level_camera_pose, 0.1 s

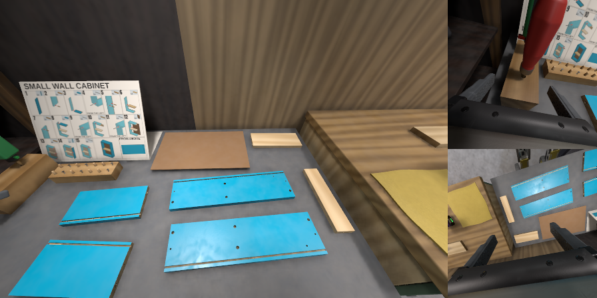R 206 -26 225, 0 100 0, -100 0 0, 110. L -685 386 211, 1 54 84, 100 -1 -1, 110. Base. Head 0 44. Camera 462, 0 70 72, 100 0 0
R552494306500600500400500500110 L329596303501554584600499499110 B500500500 E500500

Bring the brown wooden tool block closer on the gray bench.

L329602307
